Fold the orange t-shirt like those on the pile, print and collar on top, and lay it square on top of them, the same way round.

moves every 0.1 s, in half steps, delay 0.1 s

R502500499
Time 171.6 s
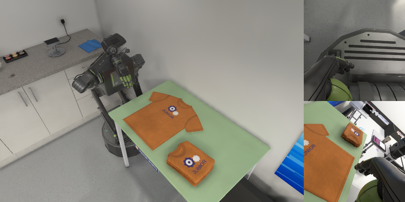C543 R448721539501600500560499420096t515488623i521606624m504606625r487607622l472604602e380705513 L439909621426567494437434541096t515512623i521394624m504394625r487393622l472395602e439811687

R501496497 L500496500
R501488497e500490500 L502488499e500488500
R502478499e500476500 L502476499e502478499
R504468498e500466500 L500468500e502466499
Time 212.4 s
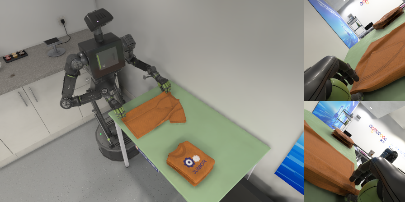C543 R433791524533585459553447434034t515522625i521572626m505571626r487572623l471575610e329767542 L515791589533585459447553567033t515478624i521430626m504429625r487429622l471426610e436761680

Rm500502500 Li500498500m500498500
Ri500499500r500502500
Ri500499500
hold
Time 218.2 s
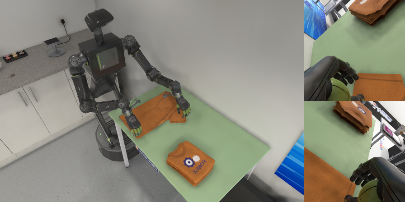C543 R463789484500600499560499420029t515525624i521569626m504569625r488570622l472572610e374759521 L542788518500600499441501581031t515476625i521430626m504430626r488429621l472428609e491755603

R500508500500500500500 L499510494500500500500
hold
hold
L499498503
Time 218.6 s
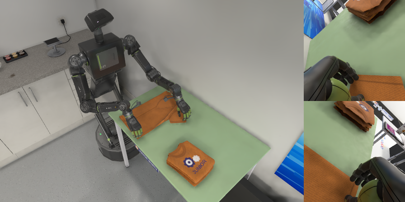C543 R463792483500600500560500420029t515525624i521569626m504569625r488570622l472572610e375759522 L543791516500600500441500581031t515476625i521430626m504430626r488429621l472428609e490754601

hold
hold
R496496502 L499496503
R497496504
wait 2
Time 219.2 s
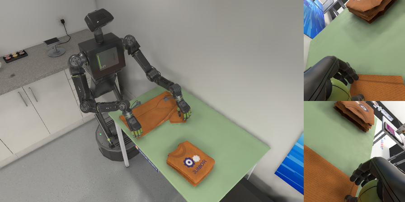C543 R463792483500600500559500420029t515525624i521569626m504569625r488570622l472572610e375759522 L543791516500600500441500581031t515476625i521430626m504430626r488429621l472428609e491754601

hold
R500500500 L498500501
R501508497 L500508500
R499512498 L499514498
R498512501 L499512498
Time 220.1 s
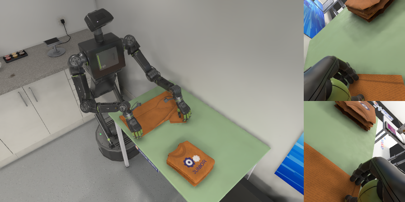C543 R463795483500600499560499420029t515525624i521569625m504568625r488570622l472572610e375760522 L543794516500600499441501581031t515476625i521431625m504430625r488429621l472428609e490754601

Li501499500
R498506501
Rt501501500 Lt501501500
hold
Rm499501500
hold
Lm500499501
Rt501505500i500495500m500496500r500495500l500495500 L497508504t500495500i500504500m500504500r500504500l500505500
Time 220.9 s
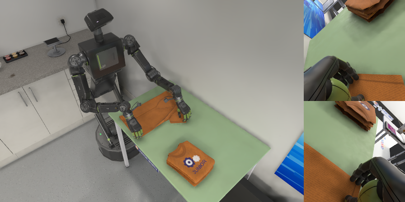C543 R464795483500600499560499420029t514524624i521568625m503569625r488570622l472572610e375760522 L543794516500600499441501581031t515476624i521431625m504430625r488429621l472428609e490754600

hold
Ri500495500m501496500r500495500l500494500 Lt500495500i500504500m500505500r500504500l501505500
Rt500505500i500495500m500496500r500495500l500494499 Lt500495500i500504500m500504500r500504500l501505500
Rt500505500i500495500m500496500r500495500l501494499 Lt500495500i500504500m500504500r500504500l500505500
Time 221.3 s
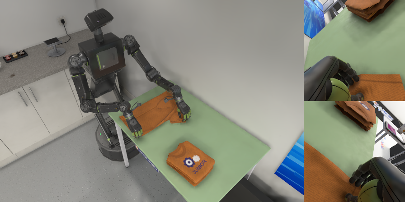C543 R464795483500600499560499420021t515528624i521564625m504565625r488564622l472566610e375760522 L543794516500600499441501581023t515473625i521434625m504435625r488433621l472433609e490754600

Ri500495500m500496500r500495500l501494500 Lt500495500i500504500m500504500r500504500l500505500
Rt500505500i500494500m500496500r500495500l500495500 Lt501494499i500504500m500504500r500504500l500505500
Rt500505500i500494500m500496501r500495500l500496500 Li500504500m500504500r500504500l500505500
Rt500506500i500494500m500496501r500495500l500495500 Lt501495499i500504500m500504500r500504500l500505500
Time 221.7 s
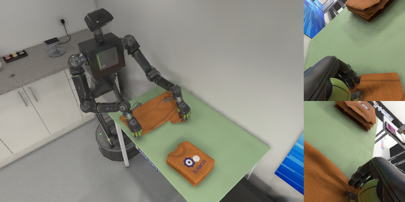C543 R464795483501600499560499420012t515532625i521558626m504560625r488558622l472559609e375760522 L543794516500600499441501581014t515468624i521439625m504439625r488438621l472439609e490754600

R496504502t500506499i500494499m500495500r500495500l500495500 Lt500496500i500504500m500504500r500504500l500505500
Rt500507499i500493499m500494499r500495500l500495500 L497508504i500504500m500504500r500504500l500505500
R496506500t500507500i500494499m500494500r500495500l500495500 Lt500497500i500504500m500504500r500504500l500505500
Ri500495499m500495500r500495500l500495500 Lt500496500i500504500m500504500r500504500l500505500
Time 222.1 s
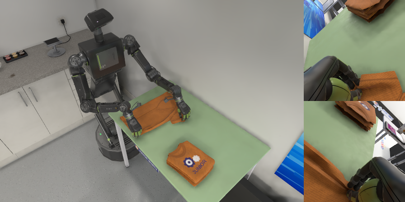C543 R464794483500600499560499420001t514536625i521551626m504553625r487552622l472553609e375760522 L543794515500600499441501581005t515464624i521445625m504444625r488443621l472445609e490754600

Rt501502499m500495500r500495500 Lt500496500i500504500m500504500r500504500l500505500
Rt501506498i500497499m500499499 L497510504t500495500i500504500m500504500r500504500
Rt502522492i499489496m501496498 Lt500494500i500504500m500504501r500504500
R496506502t504537483i498481491m501492495 Lt500498499i500505499m500505500r500505500l501501500
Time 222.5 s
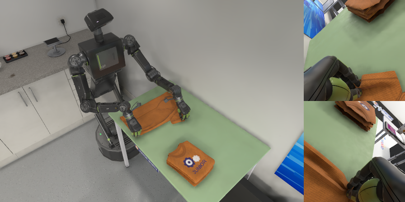C543 R464794483501600499560499420000t515536625i521550626m504550625r487547622l472549609e375760522 L543794515500600499441501581000t515463625i521448626m504448625r488448621l472451609e490754600

Rt506546474i497475487m501489494 L497510504t500496499m500503500r500505500
L498510505t502479493i499510496m501504498r500503500
R496506502 L496508506t504463483i498518492m501507495
Lt507453473i497524487m501511493
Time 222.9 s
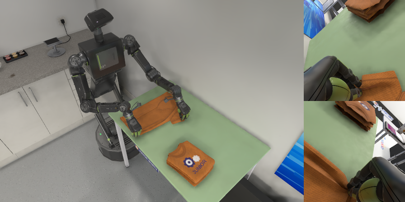C543 R464795483501600499560499420000t514541624i521550626m503550625r487547622l472549609e375760522 L543794515500600499441501581000t515462625i522449626m504451625r488453622l473451609e490754600

hold
hold
Rm502488494
hold
R496508500
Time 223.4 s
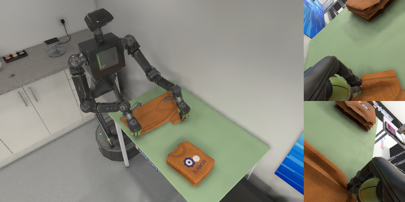C543 R464795483501600499560499420000t514541624i521550626m503550625r487547622l472549609e375760522 L543794516500600499441501581000t516461625i522448626m508449626r488453622l473451609e490754600

Rt508542474
R496506502
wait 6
R496502502 L496502505
R495500503 L496496505
R495496503499500498500 L495486507499498498500
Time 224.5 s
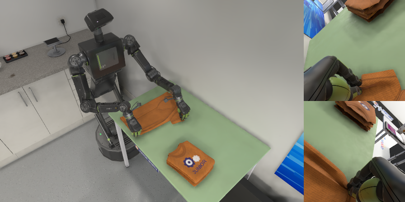C543 R464794483500600499560499420000t514542624i521550626m504550625r487547622l472549609e375760522 L543794516500600499441501581000t516461625i522448626m508449626r488453622l473451609e490754600

R494492505496500497500 L492476511496498497500
R492488506494500496500 L490470512495500496500
R493486508493500495500t507541475 L489468514495500496500
R494484505492500493500 L489464514493500495500
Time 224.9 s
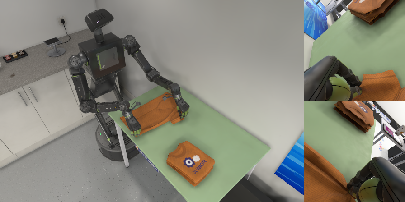C543 R463793484503600496560496420000t513543624i521549625m504550626r487547622l472549609e373761523 L542789518503600497440504580000t516461625i522448626m508449626r488453622l473451609e490756603

R494482505492500493500 L487462518493500495500
R493482508490502494500 L484460522492500493500
R492482511490500494500 L481462525490500494500
R490482512492500493500 L480464526491500496500
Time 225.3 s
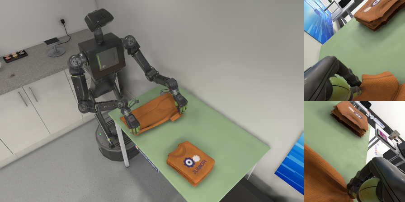C543 R462789485507599489559487420000t513543624i521549625m504551626r487547622l472549609e370762524 L539781521507599491441512580000t516461625i522448626m508449626r488453622l473451609e488760609

R490484512492500493500 L479464529493500495500
R491484509489500492500 L477466530492500493500
R492486511489500492500 L477470530492500493500
R491488513490500494500 L476474532492500493500
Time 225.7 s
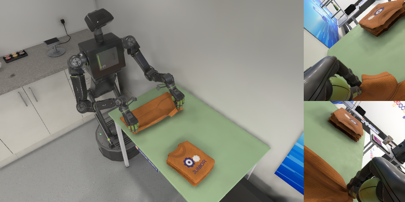C543 R461786487513598482558478422000t513544624i521549625m504551626r487547622l472549609e366764526 L535774527512598484441520579000t516461625i522448626m508449625r488453622l473451609e486763616

R488490513490500494500 L475476535492500493500
R488490513490500494500 L473480536490500494500
R490490512492500493500 L473484536491500496500
R490492512491500491500 L473488536493500495500
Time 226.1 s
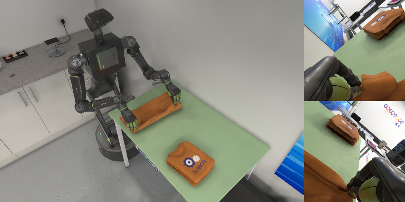C543 R459784489518595475557470424000t513544624i521549625m504551626r487547622l472549609e362766528 L529769535517596477442528577000t516461625i522448626m508449625r488453622l473451609e483767624

R488494513489502492500i497476487 L473490536492500493500
R489496514490500494500 L473494536492502493500
R489496514490500494500 L472496537492502493500
R489498514491500491500 L473500536490500494500
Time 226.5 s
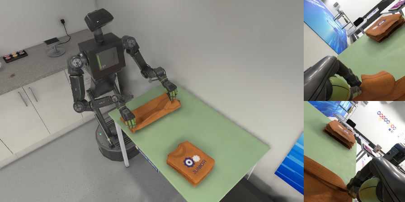C543 R457783491523592469555461426000t513544624i521549625m504551626r487547622l472549609e358767531 L524768542522593471445536575000t516461625i522448626m508450625r488453622l473451609e478770634

R488500513491500491500 L473506536490500494500
R490500512490500494500e480504510 L472510534493500495500
R490502512490500494500e482504509 L474512533493500495500
R490504512490500494500 L476516532492500493500
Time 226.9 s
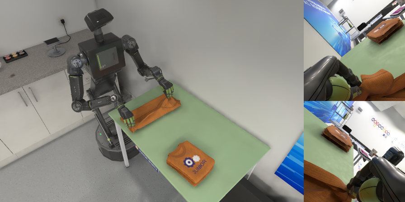C543 R455783494528588462553453429000t513544624i521549625m504551626r487547622l472549609e354769534 L518769550526590465446543572000t516461625i522448626m508450625r488453622l473451609e469773645

R490504512491500491500 L476518532492500493500
R490504512491502491500 L476520532492500493500
R489506510490502494500 L477524530492500493500
R491508509490500494500 L480528526490500494500
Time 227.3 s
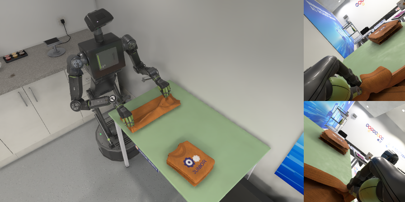C543 R454784496533584456549445433000t513544624i521549625m504551626r487547622l472549609e350770538 L514774557530586460449551569000t516461625i522448626m508450625r488453622l473451609e459773656

R493510508490500494500 L481530525490500494500
R495510507493500495500 L482530522
R495508507 L485528519498500496500
R496508505 L489526514499500498500
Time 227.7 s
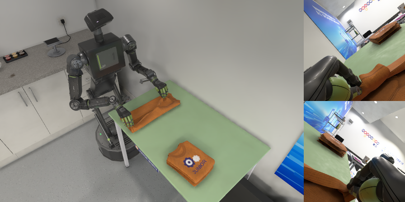C543 R452786498536579451547439436000t513544624i521549625m504551626r487547622l472549609e347772541 L510780561533583455451556566000t516461625i522448626m508450625r488453622l473451609e449771665

R497506504 L492524511
R497506504 L493522508
R496506502 L495518507
R498504501 L494516505
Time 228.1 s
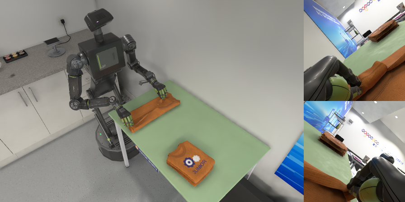C543 R452788499536579451547439436000t513544624i521549625m504551626r487547622l472549609e346772543 L508786564534583455451556566000t516461625i522448626m508450625r488453622l473451609e445770668

R498504501 L496512505
hold
hold
hold
